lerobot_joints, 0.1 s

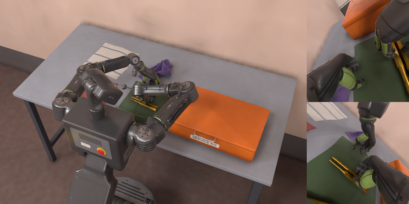R joints 99 19 -113 113 51 -74 105, 459 -14 33, 0 0 -100, 100 1 0, 8, tips 15 38 122, 21 61 125, 4 60 124, -13 66 121, -28 63 110. L joints 79 17 -84 57 102 -59 -36, 592 20 17, -7 2 -100, -34 94 5, 36, tips 15 -21 125, 21 -72 125, 4 -73 125, -12 -72 121, -28 -75 109. Torso joints 338. Base. Camera -780 -661 1562, 61 29 -74, 41 -91 -2
{"right_j1.pos": 99.1, "right_j2.pos": 18.7, "right_j3.pos": -112.9, "right_j4.pos": 113.1, "right_j5.pos": 51.3, "right_j6.pos": -74.2, "right_j7.pos": 105.2, "right_grip.pos": 8, "right_thumb_x.pos": 15.4, "right_thumb_y.pos": 37.9, "right_thumb_z.pos": 122.3, "right_index_x.pos": 21.2, "right_index_y.pos": 61.4, "right_index_z.pos": 124.7, "right_middle_x.pos": 4.1, "right_middle_y.pos": 59.6, "right_middle_z.pos": 124.5, "right_ring_x.pos": -12.5, "right_ring_y.pos": 66.1, "right_ring_z.pos": 121.1, "right_little_x.pos": -28.1, "right_little_y.pos": 63.2, "right_little_z.pos": 109.6, "left_j1.pos": 79.1, "left_j2.pos": 16.5, "left_j3.pos": -84.3, "left_j4.pos": 56.5, "left_j5.pos": 102.0, "left_j6.pos": -58.9, "left_j7.pos": -36.2, "left_grip.pos": 38, "left_thumb_x.pos": 15.2, "left_thumb_y.pos": -21.4, "left_thumb_z.pos": 124.6, "left_index_x.pos": 21.2, "left_index_y.pos": -72.1, "left_index_z.pos": 125.3, "left_middle_x.pos": 4.0, "left_middle_y.pos": -72.9, "left_middle_z.pos": 125.4, "left_ring_x.pos": -12.2, "left_ring_y.pos": -72.2, "left_ring_z.pos": 121.3, "left_little_x.pos": -28.1, "left_little_y.pos": -74.8, "left_little_z.pos": 109.0, "t1.pos": 337.6, "forward.pos": 0.0, "left.pos": 0.0, "turn_left.pos": 0.0}

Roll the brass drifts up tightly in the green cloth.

{"right_j1.pos": 99.6, "right_j2.pos": 18.8, "right_j3.pos": -112.3, "right_j4.pos": 114.0, "right_j5.pos": 51.9, "right_j6.pos": -74.9, "right_j7.pos": 105.4, "right_grip.pos": 31, "right_thumb_x.pos": 14.8, "right_thumb_y.pos": 24.4, "right_thumb_z.pos": 123.9, "right_index_x.pos": 21.2, "right_index_y.pos": 69.7, "right_index_z.pos": 125.0, "right_middle_x.pos": 4.4, "right_middle_y.pos": 69.2, "right_middle_z.pos": 125.2, "right_ring_x.pos": -12.5, "right_ring_y.pos": 69.4, "right_ring_z.pos": 121.1, "right_little_x.pos": -27.1, "right_little_y.pos": 72.2, "right_little_z.pos": 109.5, "left_j1.pos": 79.1, "left_j2.pos": 16.4, "left_j3.pos": -84.3, "left_j4.pos": 56.4, "left_j5.pos": 102.0, "left_j6.pos": -58.9, "left_j7.pos": -36.2, "left_grip.pos": 38, "left_thumb_x.pos": 15.1, "left_thumb_y.pos": -21.0, "left_thumb_z.pos": 124.2, "left_index_x.pos": 21.1, "left_index_y.pos": -71.4, "left_index_z.pos": 125.4, "left_middle_x.pos": 3.8, "left_middle_y.pos": -73.8, "left_middle_z.pos": 125.9, "left_ring_x.pos": -12.2, "left_ring_y.pos": -72.3, "left_ring_z.pos": 121.2, "left_little_x.pos": -28.0, "left_little_y.pos": -74.9, "left_little_z.pos": 109.0, "t1.pos": 337.5, "forward.pos": 0.0, "left.pos": 0.0, "turn_left.pos": 0.0}
